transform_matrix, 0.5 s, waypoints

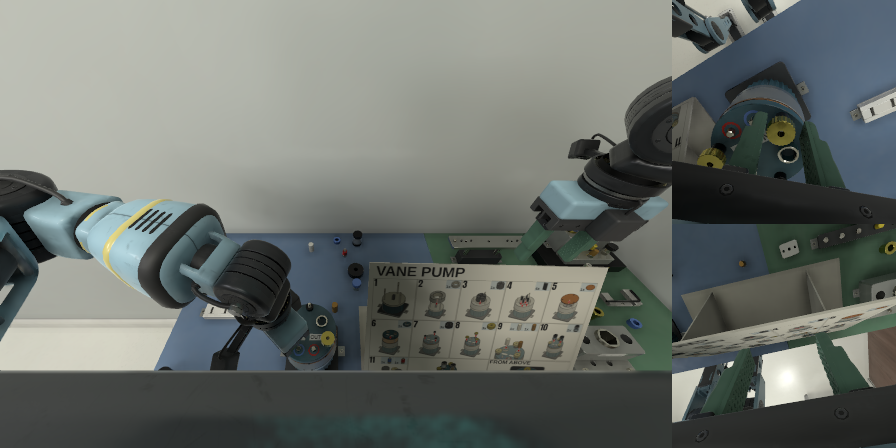R 325 -330 321, 0 0 -100, -1 -100 0, 60. L 251 97 160, 1 0 -100, 66 75 0, 33. Base. Head 0 46. Camera 93 0 623, 70 0 -72, 0 -100 0
right matrix: 1.000 -0.012 -0.004 0.325 -0.012 -1.000 0.001 -0.330 -0.004 -0.001 -1.000 0.321; gripper: 0.060
left matrix: -0.750 0.661 0.011 0.251 0.661 0.750 -0.005 0.097 -0.011 0.004 -1.000 0.160; gripper: 0.033
base: 0.000 0.000 0.000
head: 0.000 0.800

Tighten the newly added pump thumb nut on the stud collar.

right matrix: 1.000 -0.012 -0.003 0.324 -0.012 -1.000 0.002 -0.330 -0.003 -0.002 -1.000 0.321
left matrix: -0.993 0.121 0.012 0.251 0.121 0.993 -0.003 0.097 -0.012 -0.002 -1.000 0.161
